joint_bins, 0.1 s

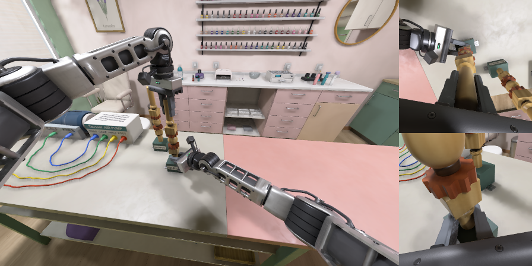R joints 49 3 -70 66 -129 21 -5, 549 171 76, 48 77 -42, 85 -53 0, 24. L joints 100 25 -82 64 -87 105 -168, 549 170 306, 0 0 -100, 46 89 0, 25. Torso joints 434. Base. Head 6 36. Camera 127 10 523, 81 9 -58, 11 -99 0

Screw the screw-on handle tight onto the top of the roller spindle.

128 128 128 128 128 128 128 0 128 128 128 128 128 128 127 82 128 128 128 128 128 128
